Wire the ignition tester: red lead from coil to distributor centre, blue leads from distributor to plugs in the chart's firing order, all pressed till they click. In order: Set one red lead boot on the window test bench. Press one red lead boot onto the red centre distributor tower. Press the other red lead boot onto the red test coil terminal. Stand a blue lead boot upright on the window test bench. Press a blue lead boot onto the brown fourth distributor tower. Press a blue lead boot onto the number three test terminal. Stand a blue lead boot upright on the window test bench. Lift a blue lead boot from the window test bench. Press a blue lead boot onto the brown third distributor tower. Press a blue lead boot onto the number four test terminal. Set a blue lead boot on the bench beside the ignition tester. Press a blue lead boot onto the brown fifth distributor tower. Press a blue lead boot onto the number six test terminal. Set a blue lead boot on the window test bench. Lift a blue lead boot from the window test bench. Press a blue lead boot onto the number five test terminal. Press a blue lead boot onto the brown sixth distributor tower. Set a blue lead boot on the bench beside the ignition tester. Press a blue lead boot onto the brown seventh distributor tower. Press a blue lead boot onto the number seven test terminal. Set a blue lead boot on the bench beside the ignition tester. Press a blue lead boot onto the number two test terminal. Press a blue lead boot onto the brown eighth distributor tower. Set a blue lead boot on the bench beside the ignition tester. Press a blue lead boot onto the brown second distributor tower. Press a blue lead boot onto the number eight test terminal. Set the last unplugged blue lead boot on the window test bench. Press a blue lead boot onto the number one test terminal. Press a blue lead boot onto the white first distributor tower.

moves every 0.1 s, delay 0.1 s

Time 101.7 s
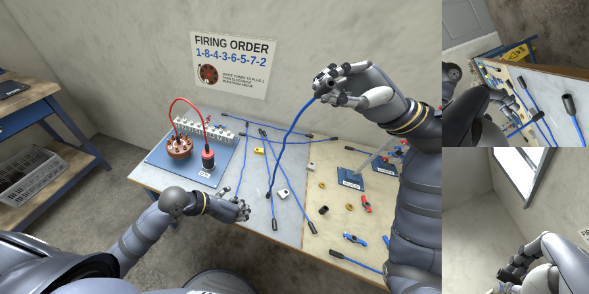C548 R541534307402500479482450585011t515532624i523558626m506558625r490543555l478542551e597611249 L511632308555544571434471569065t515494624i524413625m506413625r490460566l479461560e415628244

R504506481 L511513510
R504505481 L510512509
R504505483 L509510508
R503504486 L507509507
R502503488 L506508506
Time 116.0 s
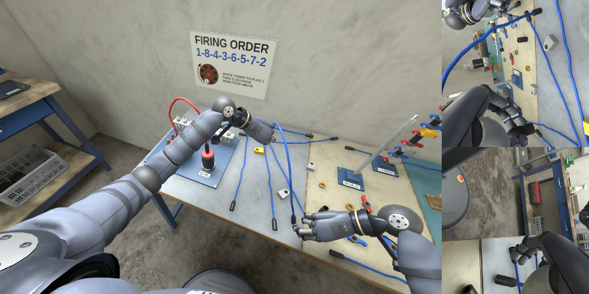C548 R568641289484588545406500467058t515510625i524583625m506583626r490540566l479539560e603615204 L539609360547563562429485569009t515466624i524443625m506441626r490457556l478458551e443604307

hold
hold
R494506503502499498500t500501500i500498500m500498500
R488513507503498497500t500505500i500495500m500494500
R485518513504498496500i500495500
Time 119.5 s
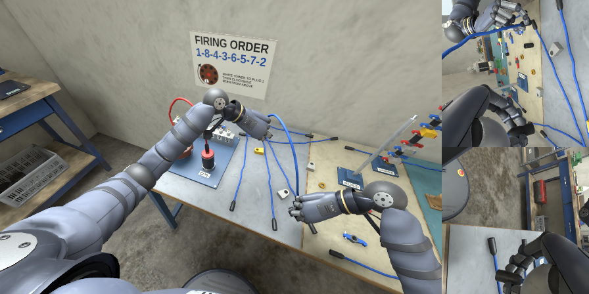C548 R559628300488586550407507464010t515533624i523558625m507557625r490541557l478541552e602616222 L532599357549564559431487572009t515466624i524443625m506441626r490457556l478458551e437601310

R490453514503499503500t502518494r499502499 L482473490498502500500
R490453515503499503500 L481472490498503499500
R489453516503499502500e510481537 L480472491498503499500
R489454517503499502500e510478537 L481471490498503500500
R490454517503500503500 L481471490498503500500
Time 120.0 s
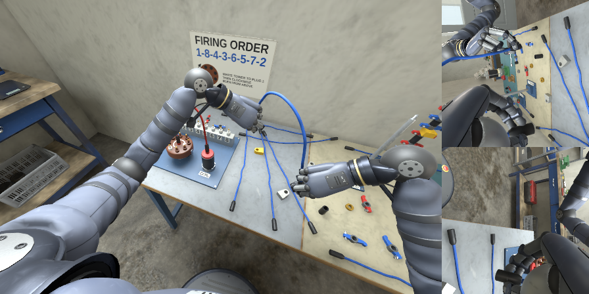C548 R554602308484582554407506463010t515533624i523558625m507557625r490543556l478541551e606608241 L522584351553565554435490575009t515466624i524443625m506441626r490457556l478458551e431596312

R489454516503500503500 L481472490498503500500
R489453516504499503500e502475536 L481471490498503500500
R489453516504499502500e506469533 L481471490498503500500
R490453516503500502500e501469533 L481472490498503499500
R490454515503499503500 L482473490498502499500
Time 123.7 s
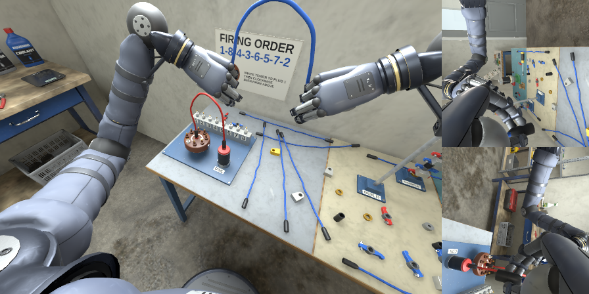C548 R544557324476575562408502462010t515533624i523558625m507557625r490543556l478541551e624555256 L503556342557568545442496581009t516466624i524442625m506442626r490457556l478458551e425583318

B476498575
R499499499 B476498576
L499499499 B477498573
B479499566
B481499559
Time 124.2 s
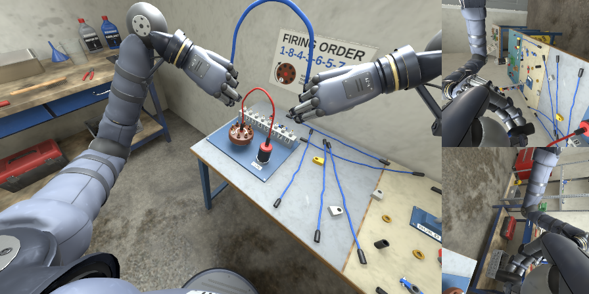C548 R544556324476575562408503462010t515533624i523558625m507557625r490543556l478541551e623555259 L503556342558568545442496581009t516466624i524442625m506442626r490457556l478458551e422583315

B484499551
R502500499 L502500500 B488499540
B492499526
L502501501 B497500512
R503501500 B504500505
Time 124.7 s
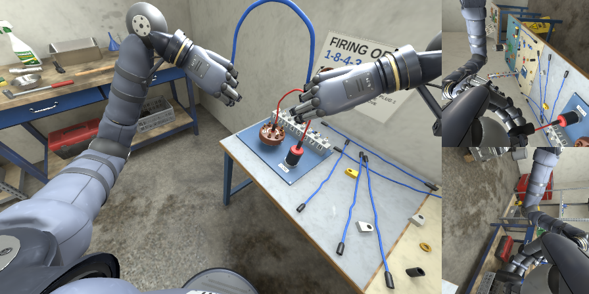C548 R544556324476575562408503462010t515533624i523558625m507557625r490543556l478541551e625555257 L503556342558568545441496581009t516466624i524442625m506442626r490457556l478458551e425583318

B513500506
R502501502 L502501502 B523500512
L500501503 B534500519
B543501525
R499501504 B551501530
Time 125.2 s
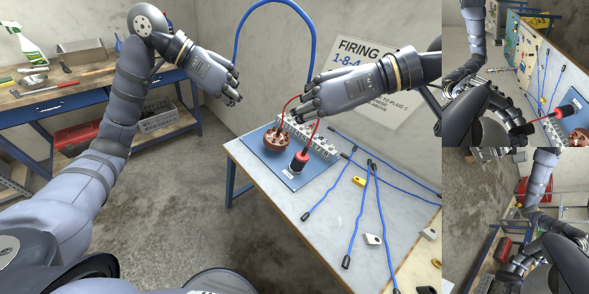C548 R544556324476575562408503462010t515533624i523558625m507557625r490543556l478541551e625555261 L504556342557568546441495581009t516466624i524442625m506442626r490457556l478458551e424583321

B557501532
B563502534
B566502537
B568502536
B568502536
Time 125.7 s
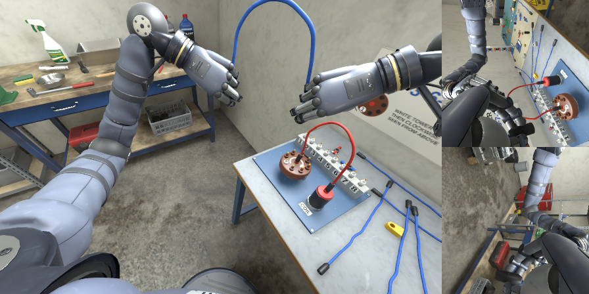C548 R544556324476575562408502462010t515533624i523558625m507557625r490543556l478541551e625555262 L504556342557568545441495581009t516466624i524442625m506442626r490457556l478458551e424583321

R499500500 L499500500 B566502536
B562502534
B558502531
B551502528
B543501522
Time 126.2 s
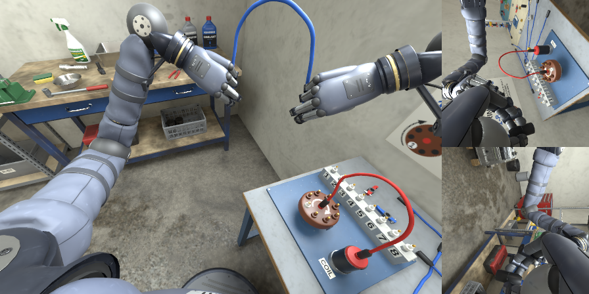C548 R544557324476575562408502462010t515533624i523558625m507557625r490543556l478541551e624555260 L504557342557568545442496581009t516466624i524442625m506442626r490457556l478458551e424583319

B534501517
R501498496 L501498496 B524501512
Re502498497 B513501507
B504500499
B500500491
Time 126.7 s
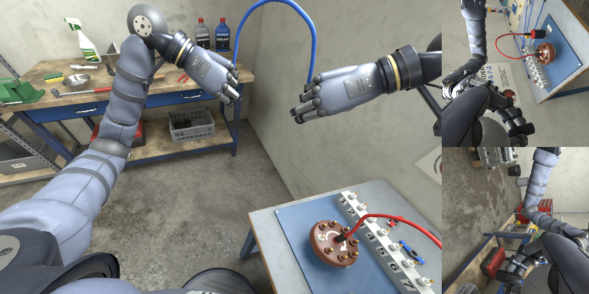C548 R544557324476575562408502462010t515533624i523558625m507557625r490543556l478541551e625554255 L504557341557568545442496581009t516466624i524442625m506442626r490457556l478458551e425583317

B499500480
B500500469
R502501501 B500500460
B500500452
L501499499 B500500444
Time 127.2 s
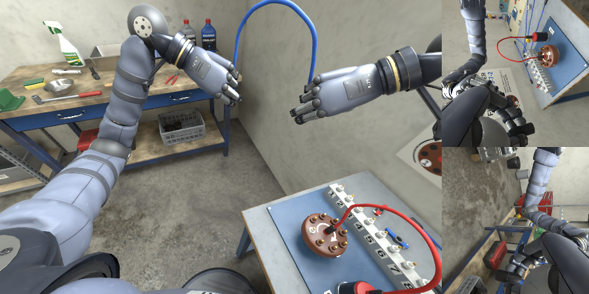C548 R544557324476575562408502462010t515533624i523558625m507557625r490543556l478541551e626554253 L504557342557568545442496581009t516466624i524442625m506442626r490457556l478458551e427583319

R501499498 L501499498500501500500 B500500436
B500500430
B500500426
B500500423
B500500420
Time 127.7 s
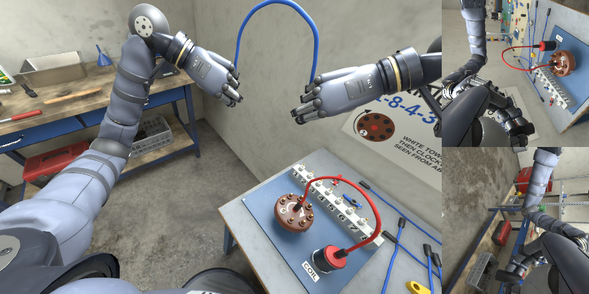C548 R545557324476575562408502462010t515533624i523558625m507557625r490543556l478541551e626555251 L504557342558568545442496582009t516466624i524442625m506442626r490457556l478458551e428583320

L500499499 B500500419
B500500419
R500500499 B500500421
B500500425
B500500430
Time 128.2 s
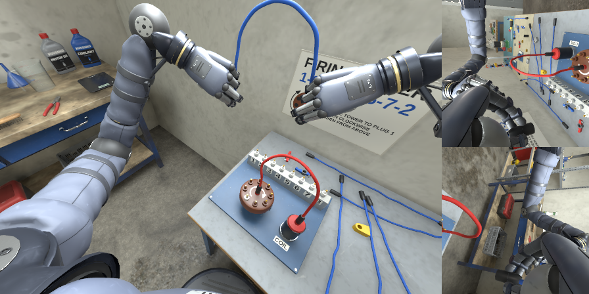C548 R545557324476575562408502462010t515533624i523558625m507557625r490543556l478541551e626555252 L504557342558568545442496581009t516466624i524442625m506442626r490457556l478458551e428583320

B500500436
B500500443
B500500452
B500500460
R498499500 L498500500 B500500470
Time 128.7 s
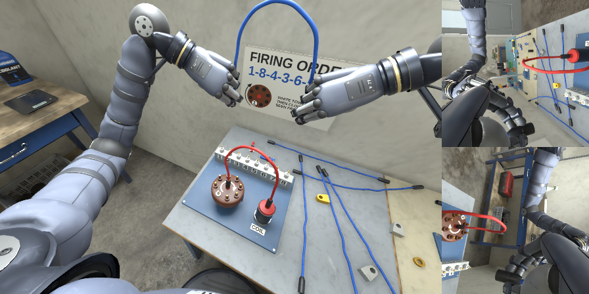C548 R544557324476575562408502462010t515533624i523558625m507557625r490543556l478541551e625555254 L504557342558568545442496581009t516466624i524442625m506442626r490457556l478458551e426583319

B500500480
Lt499482494 B500500490
R498500501 L498500500
hold
hold
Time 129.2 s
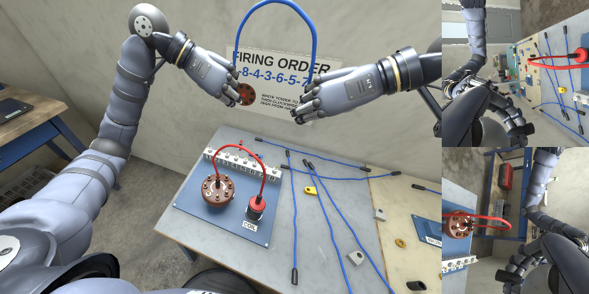C548 R544557324476575562408502462010t515533624i523558625m507557625r490543556l478541551e625555256 L504557342558568545442496581009t515466624i524443625m506442626r490457556l478458551e425583318

hold
hold
hold
hold
hold
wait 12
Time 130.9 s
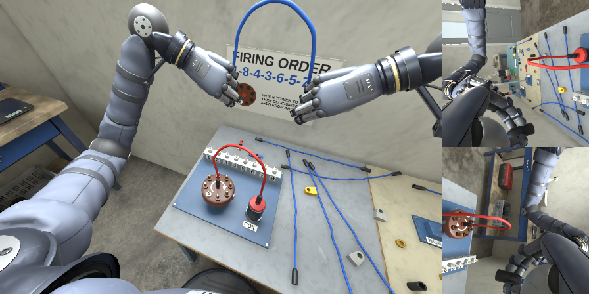C548 R544557324476575562408502462010t515533624i523558625m507557625r490543556l478541551e625554256 L504557342558568545442496581009t515467624i524443625m506442626r490457556l478458551e425583318

hold
hold
hold
Lt501482494
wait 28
Le487491500
Le473482499
Le467475498
Le468473497
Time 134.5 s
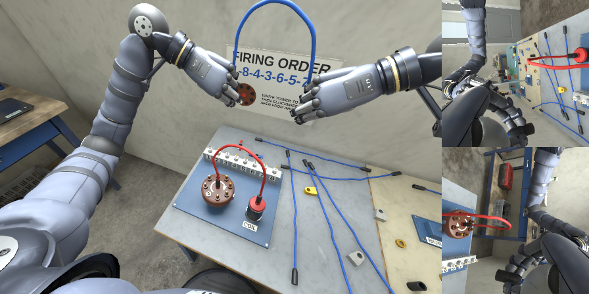C548 R544557324476575562408502462010t515533624i523558625m507557625r490543556l478541551e624555256 L504557342558568545442495581009t515467624i524443625m506442626r490457556l478458551e416576318

Le473472497
Le476473496
Le478472495
Le482472495
Le483473494
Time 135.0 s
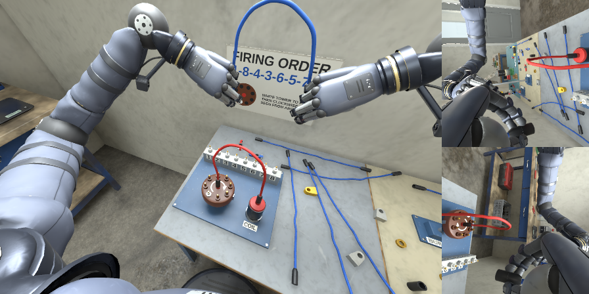C548 R544557324476575562408502462010t515533624i523558625m507557625r490543556l478541551e625554256 L504557342558568545442496581009t515467624i524443625m506442626r490457556l478458551e403561315

Le485472494
Le489479495
hold
hold
hold
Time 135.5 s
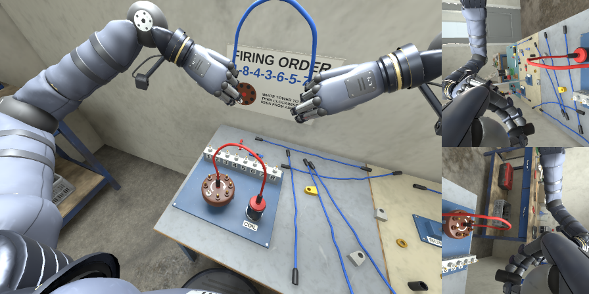C548 R544556324476575562408502462010t515533624i523558625m507557625r490543556l478541551e624554256 L504556342558568545442496581009t515467624i524443625m506442626r490457556l478458551e399552314

hold
R500503499500498500500 L499502501500503500500
R500505499501496501500 L498504502500506500500
R501508499501494501500 L498507504500509500500
R503510498501491501500 L498508506500512500500
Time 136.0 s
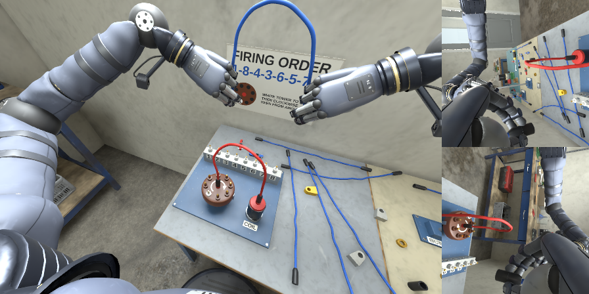C548 R544558324472574561410502457010t515533624i523558625m507557625r490543556l478541551e625556256 L503558342561568540449496586009t515467624i524443625m506442626r490457556l478458551e400554314

R504512497502489501500 L497509508501515500500
R505514496503487502500 L497510509501518501500
R506515495503486502500e501510495 L497510510500519501500
R507514495502486502500 L498509510500519500500
R504515496502487502500 L497512509500519500500
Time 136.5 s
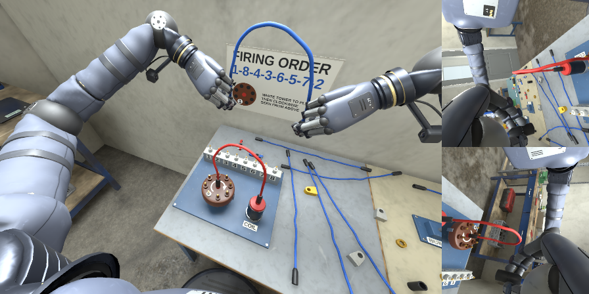C548 R546567321454570555424502435010t515533624i523558625m507557625r490543556l478541551e625563254 L502564347572568516482495598009t515466624i524443625m506442626r490457556l478458551e409558319

R500518499502487502500 L496516508500518501500
R495520505501488502500 L494521507501515501500
R490523510501490501500 L492527506501513501500e509507502
R483527515501493501500 L491532503500510500500e503509500
R478529520500496501500 L490534501500507500500
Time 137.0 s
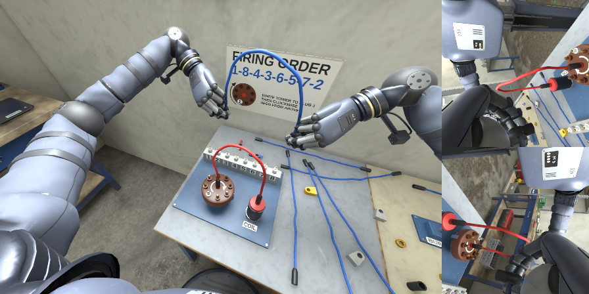C548 R542578324443567548437501423010t515533624i523558625m507557625r490543556l478541551e620570260 L499576349573568499506495600009t515466624i524443625m506442626r490457556l478458551e416561321

R473530524500498500500 L490535498501505501500
R471530527e477510524 L490533496
R471530527e476509523 L492530493500501500500
R472528525e475511521 L494527492500501500500
R473528523e475511519 L496526490500502500500
